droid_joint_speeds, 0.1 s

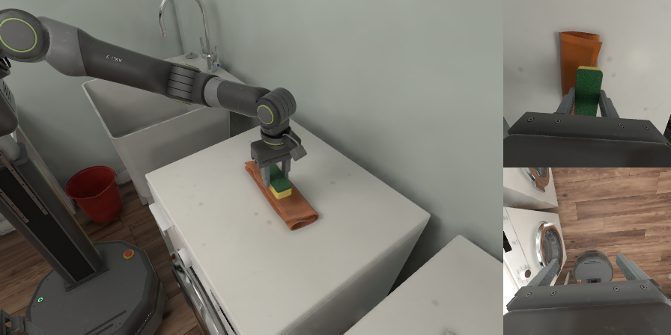R joints 56 -18 63 -5 -116 24, 600 27 139, 0 0 -100, 0 -100 0, 110. L joints 21 59 67 54 -98 -24, 475 620 83, 0 1 -100, -17 -99 -1, 42. Torso joints 773. Camera 917 279 627, -63 39 -67, 56 83 -5

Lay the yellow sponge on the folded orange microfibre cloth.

[0.00, 0.01, -0.01, 0.01, 0.00, 0.00, 0.00, -0.21, 0.02, -0.20, 0.06, 0.30, -0.19, 0.63, 0.000]
